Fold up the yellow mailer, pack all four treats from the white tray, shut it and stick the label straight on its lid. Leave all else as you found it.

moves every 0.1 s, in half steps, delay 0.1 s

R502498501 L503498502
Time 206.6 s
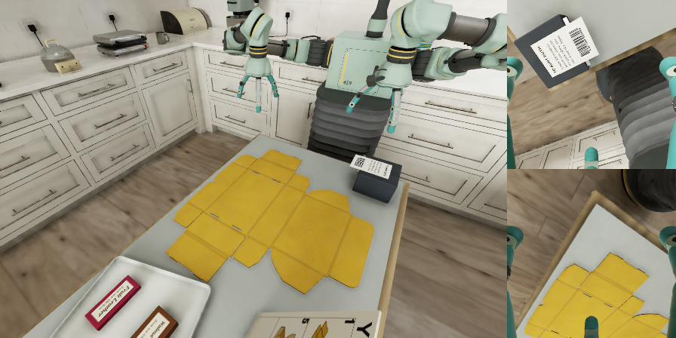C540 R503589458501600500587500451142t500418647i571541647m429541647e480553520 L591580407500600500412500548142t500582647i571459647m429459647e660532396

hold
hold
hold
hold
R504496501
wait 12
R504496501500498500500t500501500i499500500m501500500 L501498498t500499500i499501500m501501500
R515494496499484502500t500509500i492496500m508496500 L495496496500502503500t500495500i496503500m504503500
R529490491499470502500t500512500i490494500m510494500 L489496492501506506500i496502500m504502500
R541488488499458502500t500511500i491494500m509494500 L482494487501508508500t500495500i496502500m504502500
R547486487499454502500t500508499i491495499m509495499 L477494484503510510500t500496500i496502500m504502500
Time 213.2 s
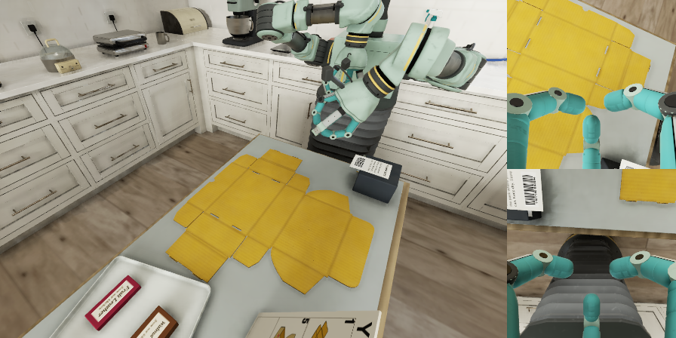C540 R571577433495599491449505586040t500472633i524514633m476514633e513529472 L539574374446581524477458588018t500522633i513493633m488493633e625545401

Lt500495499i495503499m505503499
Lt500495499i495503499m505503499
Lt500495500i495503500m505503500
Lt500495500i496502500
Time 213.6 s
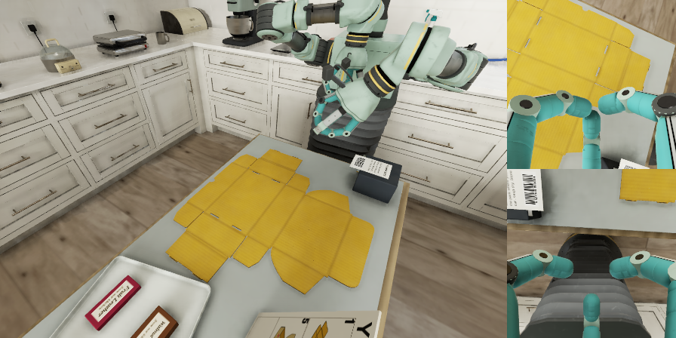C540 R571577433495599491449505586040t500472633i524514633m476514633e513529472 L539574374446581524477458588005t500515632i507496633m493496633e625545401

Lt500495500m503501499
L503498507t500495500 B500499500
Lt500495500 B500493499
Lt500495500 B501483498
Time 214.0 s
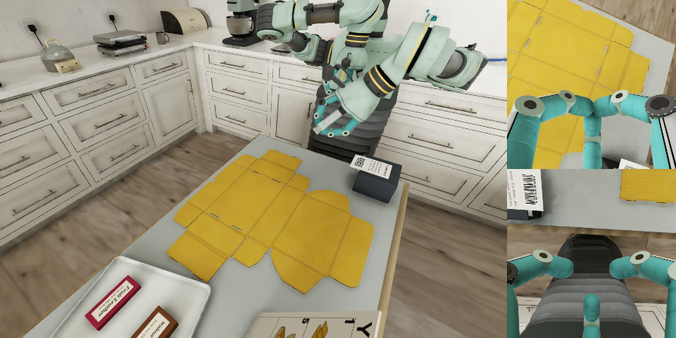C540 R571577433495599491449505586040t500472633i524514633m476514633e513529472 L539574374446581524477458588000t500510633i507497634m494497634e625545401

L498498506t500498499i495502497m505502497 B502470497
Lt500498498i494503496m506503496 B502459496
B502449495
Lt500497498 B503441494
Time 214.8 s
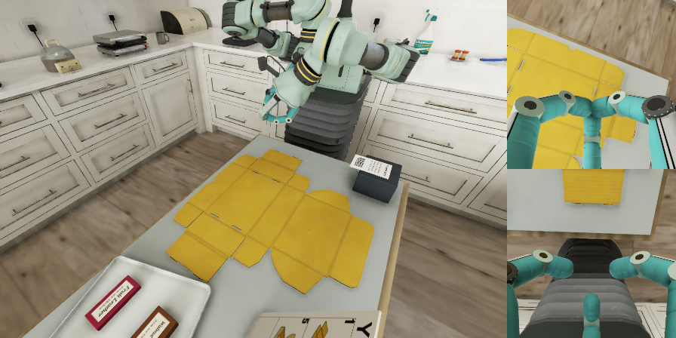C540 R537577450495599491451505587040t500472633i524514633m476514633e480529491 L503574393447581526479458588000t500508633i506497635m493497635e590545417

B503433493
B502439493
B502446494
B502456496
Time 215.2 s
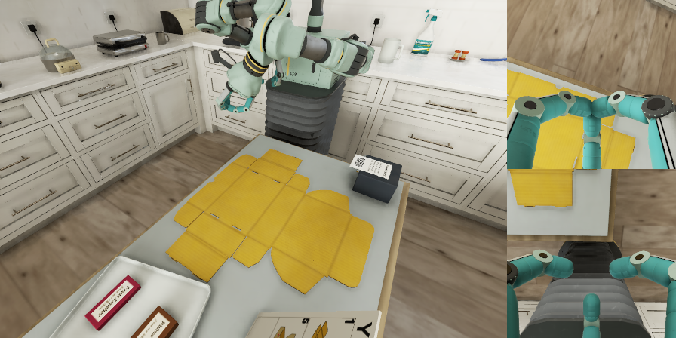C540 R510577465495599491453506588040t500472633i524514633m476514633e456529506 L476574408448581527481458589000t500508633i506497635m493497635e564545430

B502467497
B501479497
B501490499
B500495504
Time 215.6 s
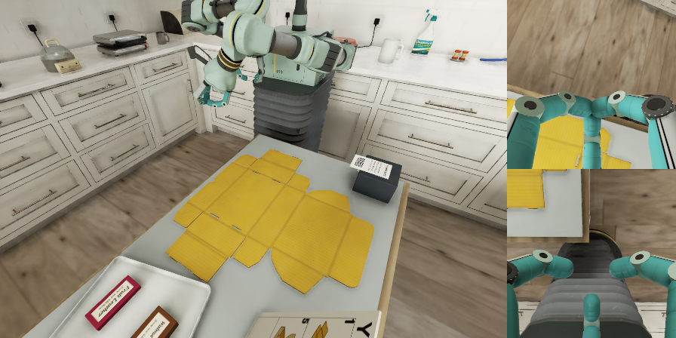C540 R497577472495599491454506588040t500472633i524514633m476514633e443529514 L462574416448581527482458589000t500508633i506497635m493497635e551545437

B500494511
B500489519
B501483526
B501477534
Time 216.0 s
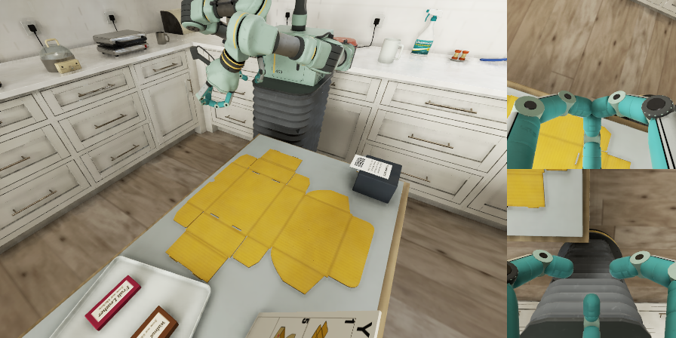C540 R498577472495599491451505587040t500472633i524514633m476514633e441529513 L465573414447581526480458588000t500508633i506497635m493497635e551545438

B501473542
B501469550
B502465556
B502460562
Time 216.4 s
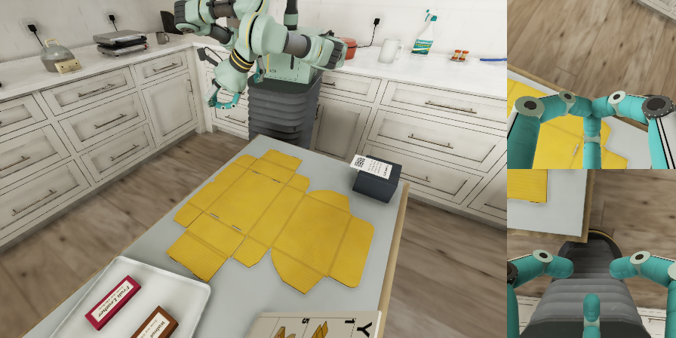C540 R497577471496599491442505581040t500472633i524514633m476514633e437529506 L470574411445581520470458586000t500508633i506497635m493497635e554545444

B502457568
Li495503496 B503454573
B504451578
B504448581
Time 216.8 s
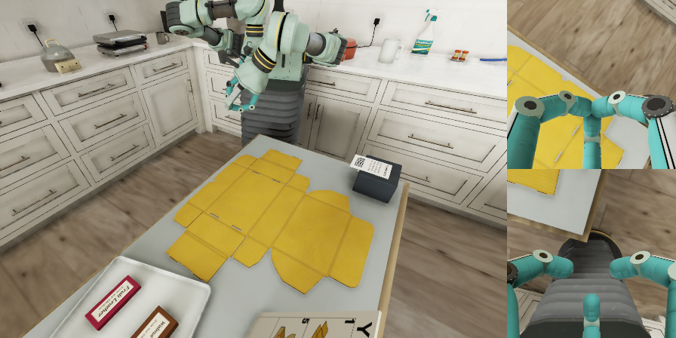C540 R499577471498599490428505569040t500472633i524514633m476514633e433529493 L484573406442581509454458579000t500508633i506497635m493497635e560545454

B504446585
Lt500498498 B504444587
B504443590
B505443590
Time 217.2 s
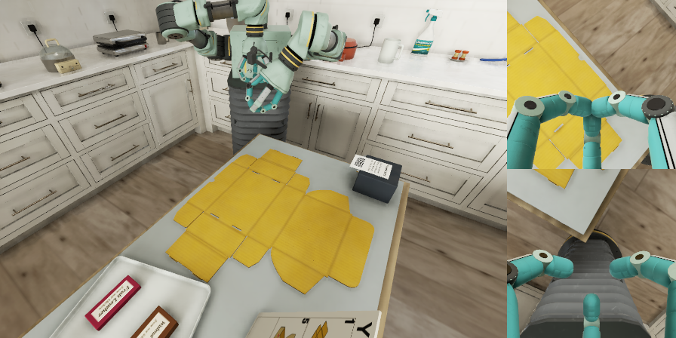C540 R500577469500599490414505550040t500472633i524514633m476514633e431529476 L500574403441581495437458566000t500508633i506497635m493497634e563545468

B505443591
B505443590
B504443589
Lm505502496 B504444587
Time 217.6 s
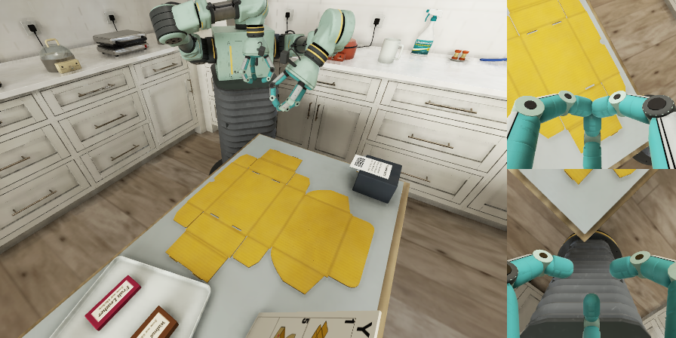C540 R501577469503599490404505527040t500472633i524514633m476514633e433529457 L519574404444581481423458548000t500508633i506497634m493497634e563545483

B504446585
B504448581
B504451577
B503454572
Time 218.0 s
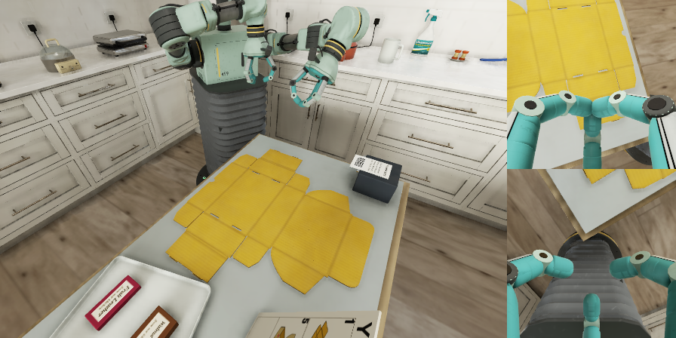C540 R502577468505599491400505503040t500472633i524514633m476514633e439529441 L535573410451581468414458528000t500508633i506497634m493497634e559545497

B503457567
B502461562
B502465556
B501469549
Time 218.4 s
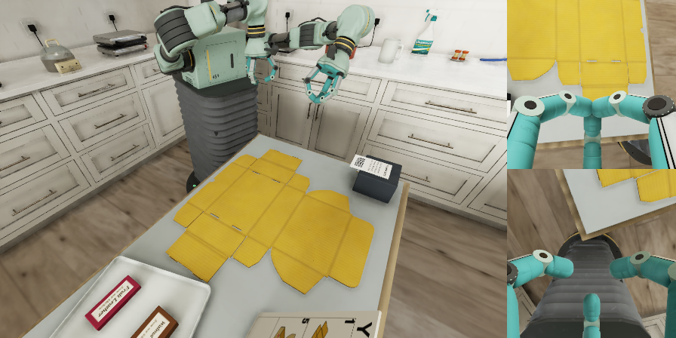C540 R504577468507599492401505484040t500472633i524514633m476514633e447529429 L547574417458581459410458511000t500508633i506497634m493497634e554545507

B501474541
B501479534
B501483526
B500488518
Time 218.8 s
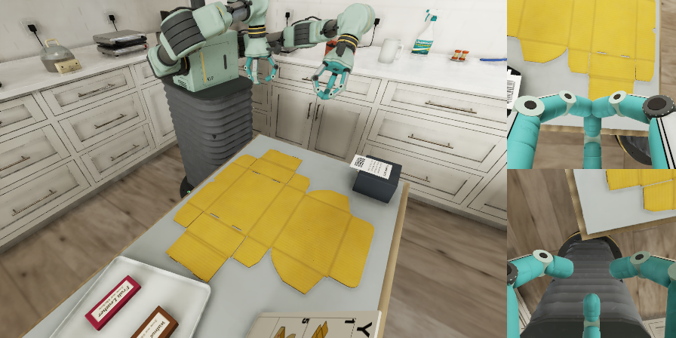C540 R505577468508599493404505472040t500472633i524514633m476514633e453529423 L553573423463581454409458500000t500508633i506497634m493497634e550545513

B500494510
B500496504
B501490503
B503480505
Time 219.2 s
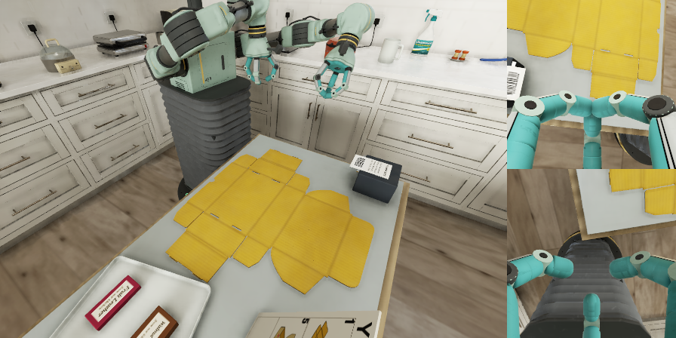C540 R505577468508599493405505469040t500472633i524514633m476514633e455529421 L555573424465581453409458497000t500508633i506497634m493497634e548545515

B505468509
B506457511
B507448514
B508440516
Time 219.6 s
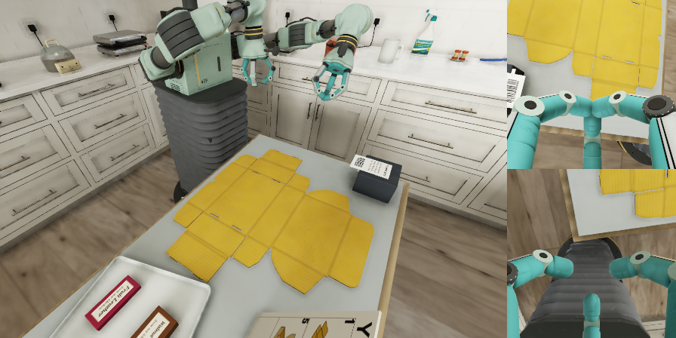C540 R501577461508599493406505466040t500472633i524514633m476514633e450529411 L552574418465581452409458495000t500508633i506497634m493497634e542545507

B509435518
B510431520
B510429520
B510429520
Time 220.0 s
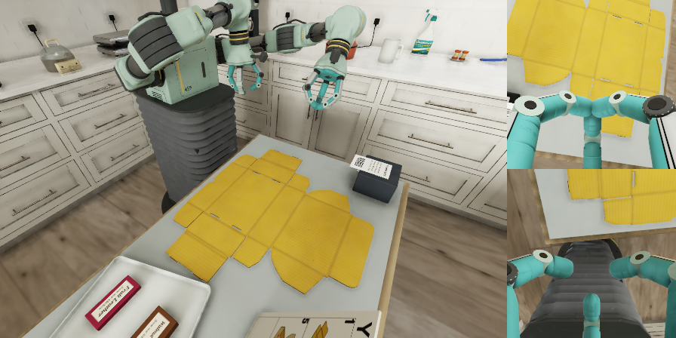C540 R490577442508599494408505462040t500472633i524514633m476514633e443529391 L543573402468581451410458490000t500508633i506497634m493497634e530545491

B510431519
B509434518
B508440516
B507448515
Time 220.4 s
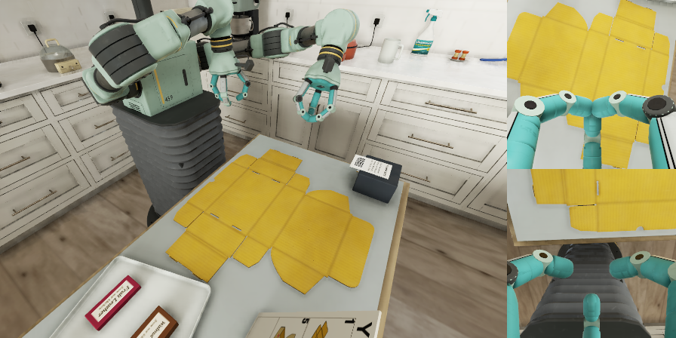C540 R479577421509599494410505457040t500472633i524514633m476514633e435529368 L534574384471581449410458485000t500508633i506497634m493497634e516545473

B506457512
B505466510
B503477506
B502489503
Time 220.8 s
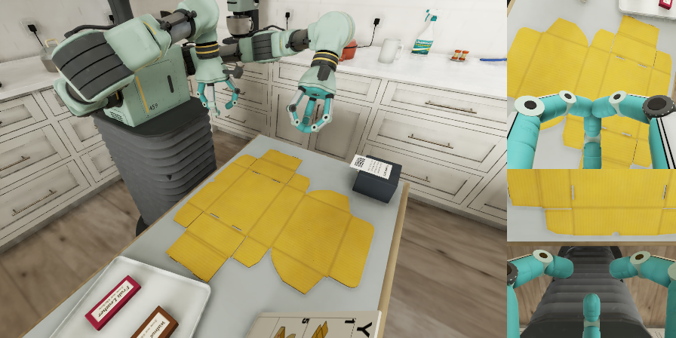C540 R473577407509599495412505454040t500472633i524514633m476514633e431529353 L529574372473581448411458482000t500508633i506497634m493497634e509545461

hold
hold
hold
hold
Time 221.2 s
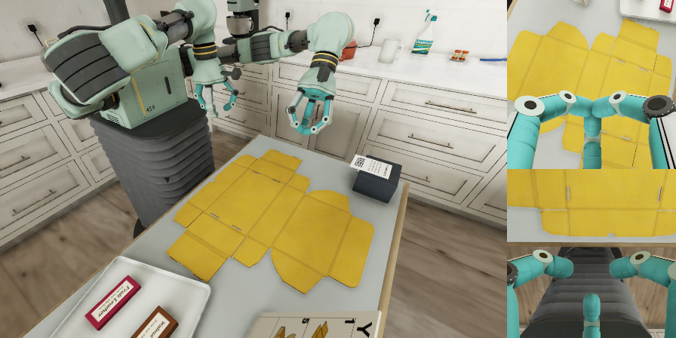C540 R472577406509599495412505453040t500472633i524514633m476514633e431529351 L529573371473581448411458482000t500508633i506497634m493497634e508545459

hold
hold
hold
hold
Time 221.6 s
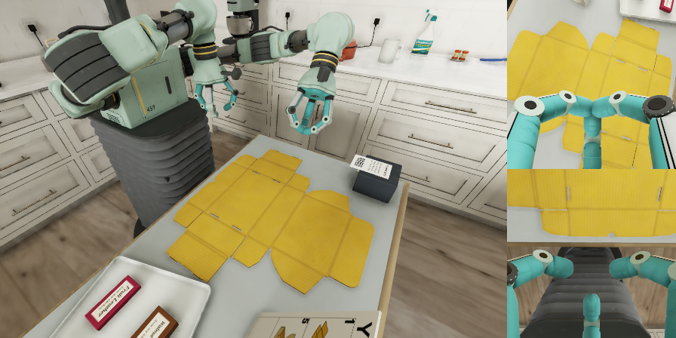C540 R472577405509599495412505453040t500472633i524514633m476514633e430529350 L529574370473581448411458482000t500508633i506497634m493497634e507545458

hold
R499502502 L495502504
R497512500e501516498 L496512502e496516492
R497526500e501530498 L496526502e494530491
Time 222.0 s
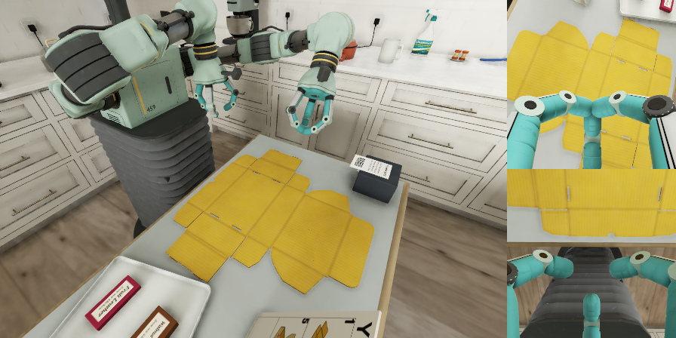C540 R472577406509599495412505453040t500472633i524514633m476514633e430529350 L529574371473581448411458482000t500508633i506497634m493497634e507545458

R497540500e500546500 L498540503e495544489
R499552502e501556498 L496552502e496554492
R499558502e502562497 L495560504e499560494
R499560502e502562497 L495560504e499562494
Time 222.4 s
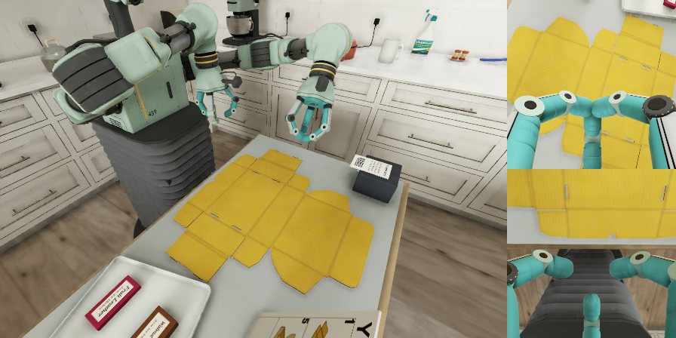C540 R472583405509599495412505453040t500472633i524514633m476514633e431535350 L529580371473581448411458482000t500508633i506497634m493497634e507551458

R497556500e501560498 L495556504e497560493
R497556500e501560498 L496554502e497560493
R497552500e501556498 L496550502e496556492
R497548500e501554498 L496548502e496552492
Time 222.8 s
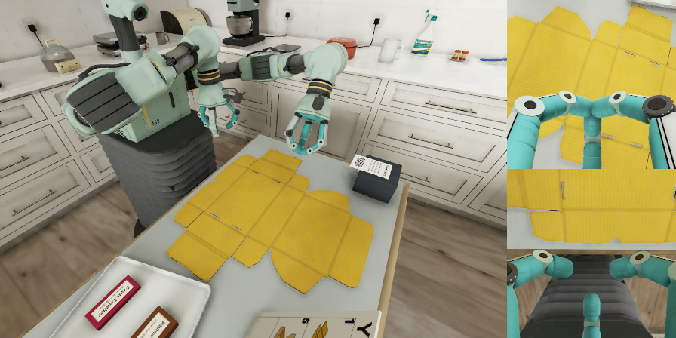C540 R472594405509599495412505453040t500472633i524514633m476514633e431545350 L529590371473581448411458482000t500508633i506497634m493497634e508561459

R499544502e500550500 L496546502e494550491
R499546502e500552500 L496548502e496552492
R499548502e500552500 L496548502e496552492
R497550500e501554498 L496548505e496552492
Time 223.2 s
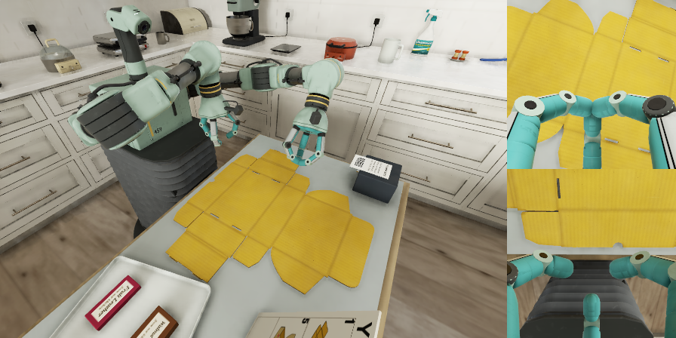C540 R472602405509599495412505453040t500472633i524514633m476514633e431553350 L529599371473581448411458482000t500508633i506497634m493497634e508570459

R497550500e500556500 L498550503e496554492
R496552502e501558498 L498552503e496556492
R499550502e500556500 L496550502e496554492
R499550502e500556500 L496550502e496556492
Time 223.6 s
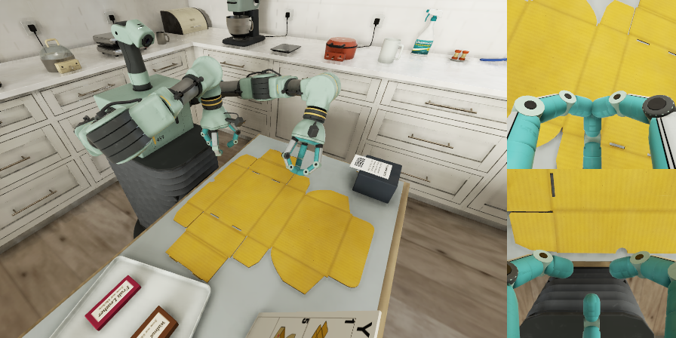C540 R472611405509599495412505453040t500472633i524514633m476514633e431562350 L529608371473581448411458482000t500508633i506497634m493497634e508579459

R499550502e500556500 L496550502e496556492
R497548500e500556500 L496548502e496556492
R497542500e499550502 L496542502e493550490
R499530502e499540502 L496530502e491538489
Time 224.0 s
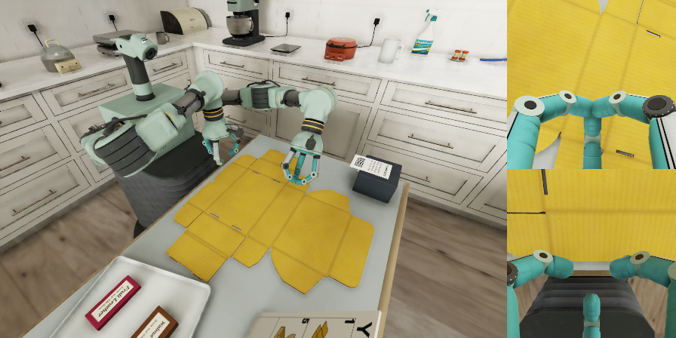C540 R472620405509599495412505453040t500472633i524514633m476514633e431571350 L529616371473581448411458482000t500508633i506497634m493497634e508588459

R499516502 L496516502
hold
hold
hold
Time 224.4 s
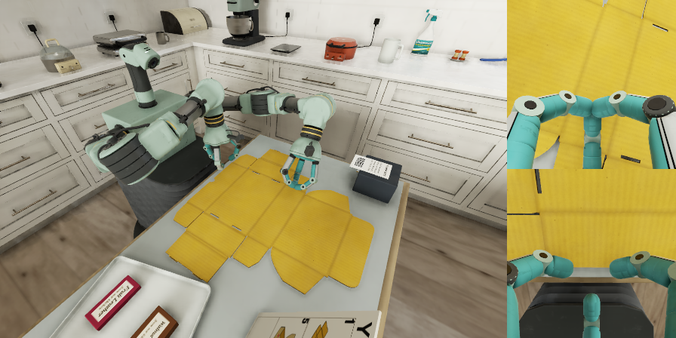C540 R472624405509599495412505453040t500472633i524514633m476514633e430576350 L529620371473581448411458482000t500508633i506497634m493497634e507592458

hold
hold
hold
R497508500 L491514499
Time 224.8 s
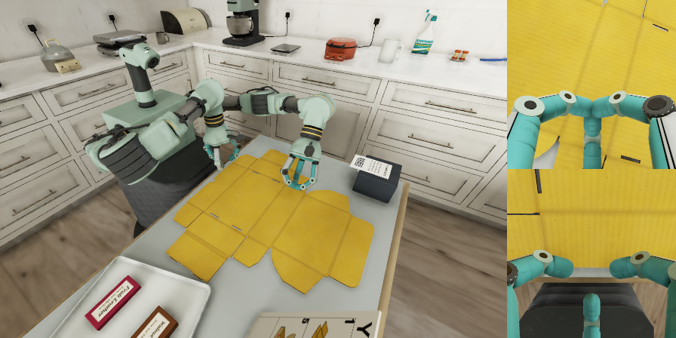C540 R472624405509599495412505453040t500472633i524514633m476514633e431576350 L529621371473581448411458482000t500508633i506497634m493497634e507592458

R497516500 L485530497
R497524500 L482544494
R497526500 L483544493
R497528500 L485542494
